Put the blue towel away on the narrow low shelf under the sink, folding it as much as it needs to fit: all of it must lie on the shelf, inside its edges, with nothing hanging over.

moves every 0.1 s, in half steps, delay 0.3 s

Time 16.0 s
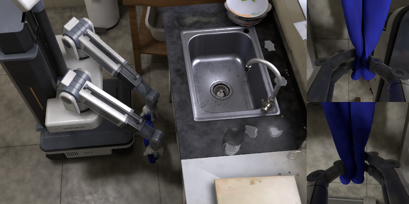C559 R481980450489599499599511506009t500482644i512507645m488508645e468907460 L477980511489599499401489494010t500519645i512492645m488493645e465907525

R575508505501500478500 L575510505501500478500
R596512507503500473500 L598514506503502473500
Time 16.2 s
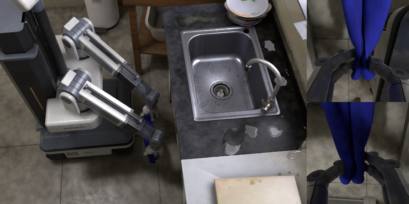C559 R481980450489599499599511506009t500482644i512507645m488508645e468907460 L477980511489599499401489494010t500519645i512492645m488493645e465907525

R602512505502500471500m500480490 L602514505502502471500
R605510506502500471500 L605512506502500471500
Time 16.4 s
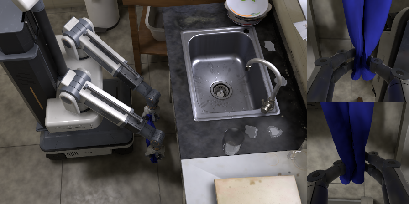C559 R486981451495600499600505506009t500482644i512508646m488508645e469907460 L482981512495600499400494494010t500519644i512492646m488493645e466907525

R605510506503500473500i500479489 L605512506501500474500t500474487
R603510507501500474500 L605512506502500476500m500520490
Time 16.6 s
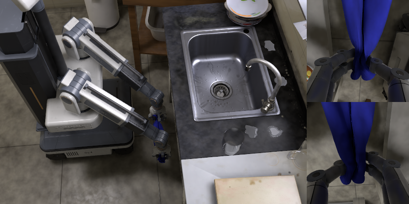C559 R497983451504600500600496506009t500483644i512508646m488508645e473909460 L493982512504600500400504494010t500518644i512491646m488492645e470909524

R603512507500500477500 L605512506502500476500i500521489
R605512506501500478500 L605512506500500477500
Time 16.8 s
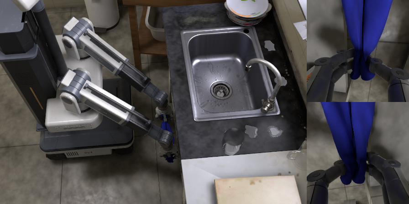C559 R508984452514599501599486506008t500483644i512508646m488509646e478910459 L504984513514599501401514494009t500518644i512491646m488492645e475911524

R605516506502500480500 L605516506500502479500
R599526507501500481500 L601526506501502481500
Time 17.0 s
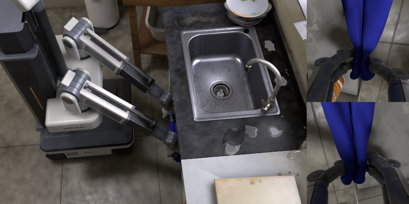C559 R519985453522598501597478506008t500483643i512509646m488509646e484913459 L516986514521598502403521494009t500517644i512491646m488492646e481913524

R591540505500500484500 L591540505502500483500
R568554505501500486500 L569554504500500488500
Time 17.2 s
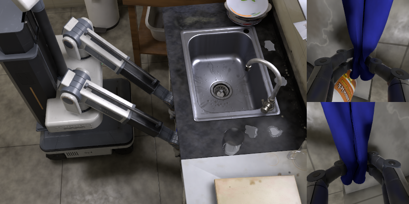C559 R531987453529596502596471506008t500484643i512509647m488509646e491916459 L527987514529596502404529494009t500517643i512491646m488491646e488916524

R546560503 L548560502499500491500
R522552501 L523552500
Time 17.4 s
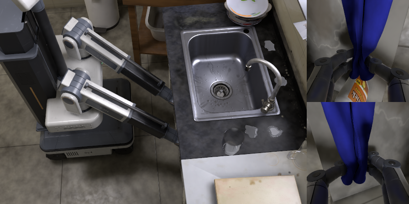C559 R541991454534594502594466506008t500484643i512509647m488509646e498919459 L538991515534594502406534495009t500517643i512491647m488491646e495919524

R509538499500502496500 L507538500
R502518499 L501518502
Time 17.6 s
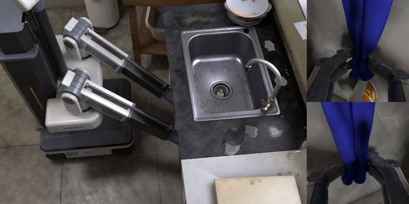C559 R548997454538593503592462506008t500484643i512509647m488509646e504926459 L544997515537593502407537495009t500516643i512491647m488491646e501926523

hold
L500498500
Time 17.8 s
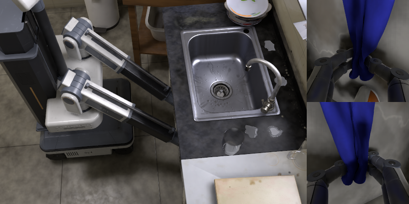C559 R550999454538592503592462506008t500484643i512509647m488509646e507932459 L546999515539592502408539495009t500516643i512490647m488491646e503932523

R498496501
hold
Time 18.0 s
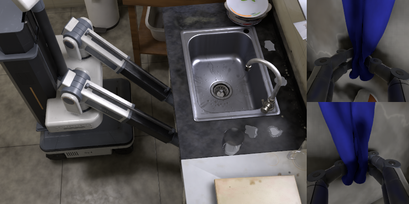C559 R550999454540592502592460505008t500484643i512509647m488509646e507934459 L546999516539592502408539495009t500516643i512490647m488491646e503934523

hold
hold
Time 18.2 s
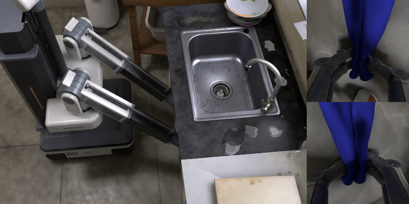C559 R550999454540592502592460505008t500484643i512509647m488509646e506934459 L546999515539592502408539495009t500516643i512490647m488491646e503934523

L502496499
hold
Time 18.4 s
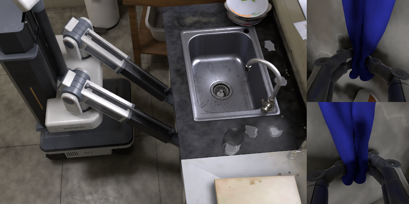C559 R550999454540592502592460505008t500484643i512509647m488509646e506934459 L546999515539592502408539495009t500516643i512490647m488491646e503934523

hold
hold
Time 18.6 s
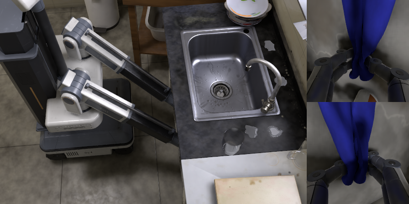C559 R550999454540592502592460505008t500484643i512509647m488509646e506934459 L546999515539592502408539495009t500516643i512490647m488491646e503934523

R498490501500498500500t500519492i500483491m500484492 L498494501t500481492i500516492m500516492
R498486501t500498501i500506500m500506500 L498488501t500502501i500494500m500493500
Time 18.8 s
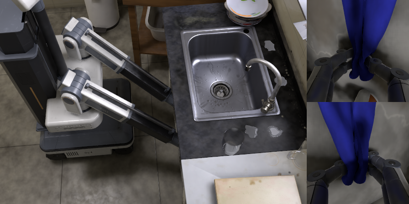C559 R550999454540592502592460505008t500484643i512509647m488509646e506934459 L547999515539592502408539495009t500516643i512490647m488491646e504934523

R497478499500500500500t500472504i500527502m500528502 L497480499t500528503i500472502m500472502
R497472499t500463502i500535501m500535501 L497472499t500537502i500465501m500465501
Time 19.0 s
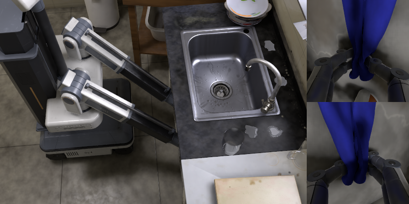C559 R550999454539592502592460505008t500484643i512509647m488509646e506934459 L547999515539592502408539495009t500516643i512490647m488491646e504934523

R496464500t500462499i500536499m500536499 L495464499t500538500i500464499m500463499
R491456501t500480498i500525497m500524498 L491456501t500519499
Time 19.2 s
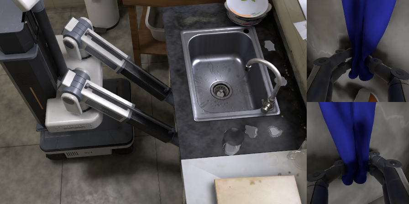C559 R550999455539592503592461506014t500482644i512513647m488514647e506933459 L547999515539592502408539495015t500518644i512486647m488486647e503933523

R483448498501500502500t500494499i500513498m500512498 L484448500501500502500t500505499i500488498m500488498
R476444498499500503500i500505499 L474444499i500496499
